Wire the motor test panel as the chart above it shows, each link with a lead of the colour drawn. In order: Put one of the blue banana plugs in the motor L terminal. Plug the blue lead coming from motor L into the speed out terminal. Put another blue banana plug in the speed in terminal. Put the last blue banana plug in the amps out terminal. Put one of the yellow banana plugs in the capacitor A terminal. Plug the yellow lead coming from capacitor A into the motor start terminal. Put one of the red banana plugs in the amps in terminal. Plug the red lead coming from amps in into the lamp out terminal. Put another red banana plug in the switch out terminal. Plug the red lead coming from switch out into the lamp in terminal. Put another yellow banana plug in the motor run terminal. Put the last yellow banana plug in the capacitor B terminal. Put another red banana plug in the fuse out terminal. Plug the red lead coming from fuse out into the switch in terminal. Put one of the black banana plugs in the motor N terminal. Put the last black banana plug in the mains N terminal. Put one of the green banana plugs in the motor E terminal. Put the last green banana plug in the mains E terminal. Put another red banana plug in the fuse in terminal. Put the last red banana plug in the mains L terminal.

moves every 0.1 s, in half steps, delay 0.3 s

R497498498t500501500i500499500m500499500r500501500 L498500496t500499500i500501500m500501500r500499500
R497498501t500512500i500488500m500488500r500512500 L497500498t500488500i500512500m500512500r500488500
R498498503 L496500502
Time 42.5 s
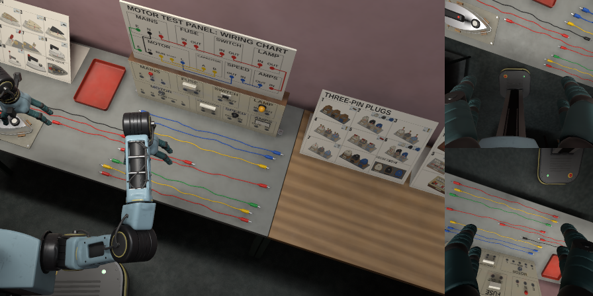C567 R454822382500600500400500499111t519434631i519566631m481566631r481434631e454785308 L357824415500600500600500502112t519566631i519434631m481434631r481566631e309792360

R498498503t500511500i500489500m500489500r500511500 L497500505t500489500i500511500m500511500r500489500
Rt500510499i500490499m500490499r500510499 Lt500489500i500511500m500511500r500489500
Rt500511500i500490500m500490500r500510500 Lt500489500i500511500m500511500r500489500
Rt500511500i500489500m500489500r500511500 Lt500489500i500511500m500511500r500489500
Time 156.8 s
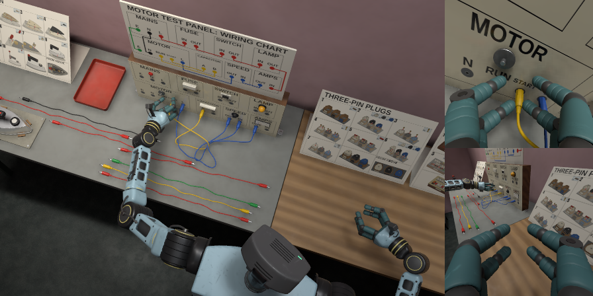C567 R630867350443529577580500559022t518481631i519519631m481519631r481481631e632875240 L459903472535530588589460478035t519526631i519475631m481488626r481513627e439875347

R494500513 L499498497m500489505r500508504
R488500533 L499498494m500489505r500510505
R477498568 L493492481m500491504r500509504
R465498604 L489482466e462482470
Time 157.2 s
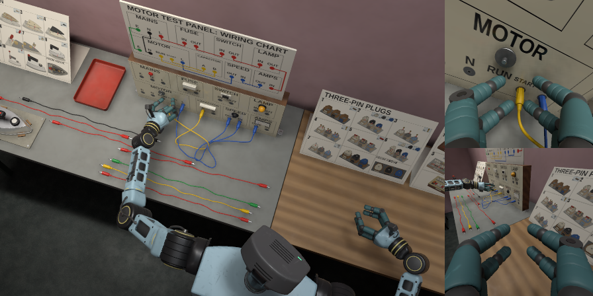C567 R630867349443529577580500559022t518481631i519519631m481519631r481481631e632875240 L459903471535531588589460479036t519526631i519474631m481485627r481515626e438875346

R459498621 L496470440501514503500r500504501e450478455
R458498618 L512460419502534508500
R467498593499502497500 L542458408503552514500
R477498564 L569462406505560515500
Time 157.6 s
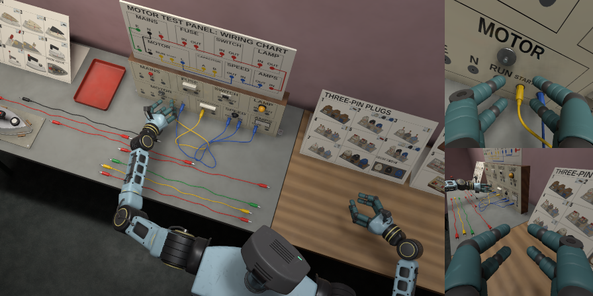C567 R625867363442529576580501560022t518481631i519519631m481519631r481480631e639873247 L457901467535531588589460479036t519526631i519474631m481475631r481524631e436874344

R489498536 L594472409505562515500
L610480412506562513500
L620488416507560512500
L624492417508558510500e504504505
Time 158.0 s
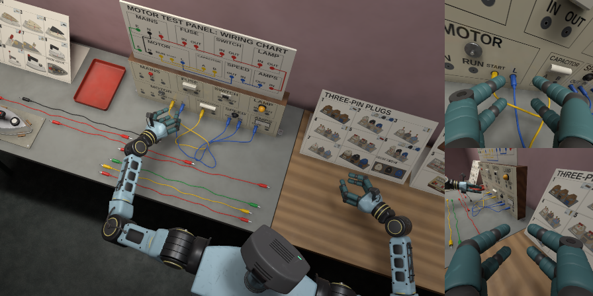C567 R619867378442530576580500560022t518481631i519519631m481519631r481480631e649868261 L466895452556533576582467454036t519526631i519474631m481474631r481526631e428871335

L629494417508558510500
L630498418509556511500
L630500418511556509500
L632502417512554508500
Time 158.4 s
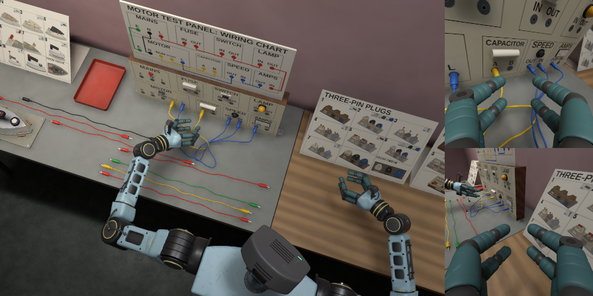C567 R619867380443530577580500560022t518481631i519519631m481519631r481480631e649868263 L487893438575536555565475428036t519526631i519474631m481474631r481526631e428872333

L630502416510554507500
L631502414510554507500t500497500i500503500m500504500r500497500
L629504413511556505500t500495500i500505500m500505500r500495500
L626506411514556504500m500505500
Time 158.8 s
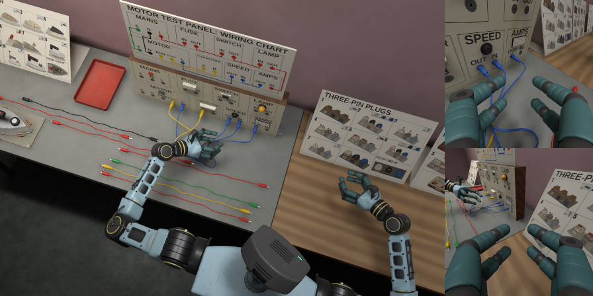C567 R619867380443530577580500560022t518481631i519519631m481519631r481480631e649868263 L510894424587538531540483410036t519526631i519474631m481474631r481526631e430873336

L620510409514558504500t500498500i500502500m500501500r500498500
L614516407515558503500t500494498i500509497m500510497r500490497
L600528413513554502500t500498500i500502500m500502500r500498500
L581540424512548500500t500493498i500511497m500511497r500489497
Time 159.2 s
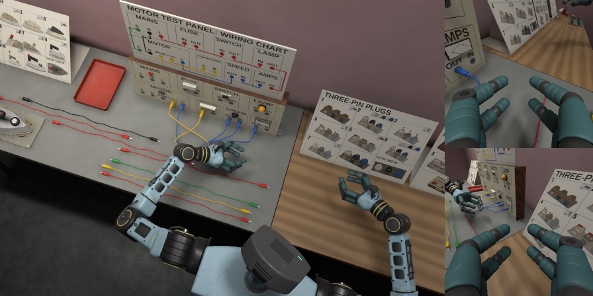C567 R619867380443530577580500560022t518481631i519519631m481519631r481480631e649868263 L532895409591540505510491401028t519522631i519478631m481479631r481522631e437877342

L555546445509534501500t500501501i500498501m500497501r500502501
L531544468m500497501
L513530484
hold
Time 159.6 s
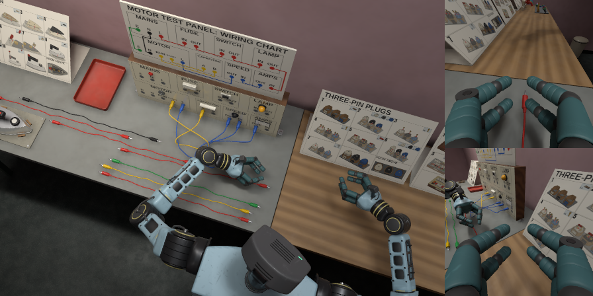C567 R619867380443530577580500560022t518481631i519519631m481519631r481480631e649868263 L549901394589542481479498402017t519517630i519484630m481485630r481515630e448882347

hold
L499500497
hold
Lt500498500i500502500m500502500r500498500
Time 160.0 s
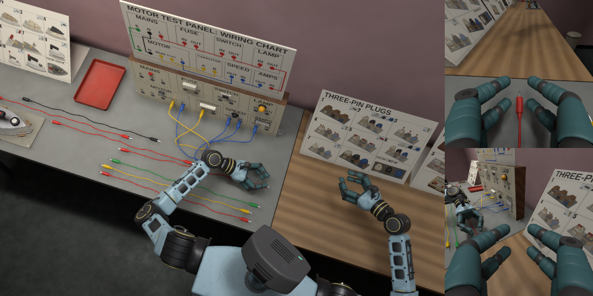C567 R619867380443530577580500560022t518481631i519519631m481519631r481480631e649868263 L551906391587543477474500403022t519519631i519481631m481481631r481519631e452884347

L498508499t500495498i500507498m500508497r500493498
L497518498t500498500i500501500m500502500r500499500
L497528498499500497500t500493498i500510497m500511496r500490497
L498532496t500501501i500499501m500498501r500502501
L499528497t500495499i500508498m500508498r500492498
L498522499t500503501i500496502m500495502r500504502
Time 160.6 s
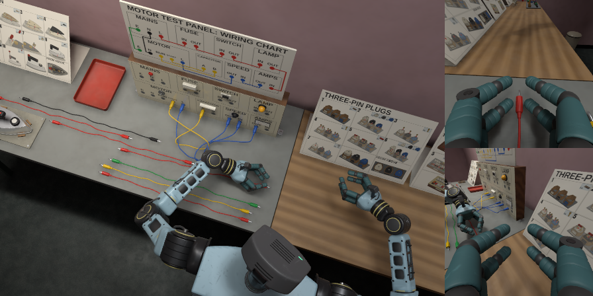C567 R619867380443530577580500560022t518481631i519519631m481519631r481480631e649868263 L551907391587543477475500403016t519516630i519484630m481485630r481515630e452884347

L498512499
Lm500494502r500505502
Lt500502501
Lt500498501i500503501m500502501r500498501
